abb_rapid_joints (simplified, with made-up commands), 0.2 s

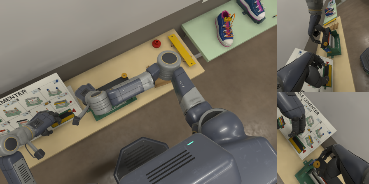R joints 2 77 -84 94 42 -84 71, 456 110 1040, 0 0 -100, 95 33 0, 37, tips 15 21 125, 24 73 126, 6 73 125, -10 41 66, -22 39 60. L joints 76 53 -64 103 82 -93 -43, 420 284 1038, 0 0 -100, -51 86 0, 34, tips 15 -22 125, 21 -71 126, 4 -71 126, -12 -72 122, -27 -74 109. Torso joints 661. Base. Camera 140 46 1908, 26 -18 -95, -49 -87 2
T_ROB_R: MoveAbsJ [2.0,76.6,-84.1,93.5,41.9,-84.0,71.0], v10, fine, tool0;
T_ROB_R: g_MoveTo 36.9;
T_ROB_R: Set_thumb [14.7,20.8,124.6];
T_ROB_R: Set_index [23.9,72.5,125.5];
T_ROB_R: Set_middle [5.8,72.9,125.4];
T_ROB_R: Set_ring [-10.1,40.5,65.8];
T_ROB_R: Set_little [-21.6,38.8,59.8];
T_ROB_L: MoveAbsJ [75.8,53.0,-63.5,102.5,82.4,-92.9,-43.2], v10, fine, tool0;
T_ROB_L: g_MoveTo 33.8;
T_ROB_L: Set_thumb [15.3,-22.4,124.7];
T_ROB_L: Set_index [20.8,-71.2,125.7];
T_ROB_L: Set_middle [4.1,-71.3,125.5];
T_ROB_L: Set_ring [-12.4,-71.6,121.8];
T_ROB_L: Set_little [-27.5,-74.0,109.5];
Set_torso [660.6];
Set_base [0.0,0.0,0.0];

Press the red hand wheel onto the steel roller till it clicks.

T_ROB_R: MoveAbsJ [2.0,77.3,-83.8,93.5,42.8,-84.2,70.8], v30, fine, tool0;
T_ROB_R: Set_thumb [14.3,20.7,124.5];
T_ROB_R: Set_index [24.0,72.6,125.7];
T_ROB_R: Set_middle [5.7,73.6,125.6];
T_ROB_R: Set_ring [-10.2,40.6,65.8];
T_ROB_R: Set_little [-21.4,38.7,59.9];
T_ROB_L: MoveAbsJ [75.7,53.3,-63.3,102.5,82.5,-93.0,-43.0], v10, fine, tool0;
T_ROB_L: Set_thumb [15.3,-22.5,124.7];
T_ROB_L: Set_middle [4.2,-70.8,125.7];
T_ROB_L: Set_ring [-12.4,-71.8,122.0];
T_ROB_L: Set_little [-27.4,-74.1,109.5];
Set_base [0.1,0.1,0.0];
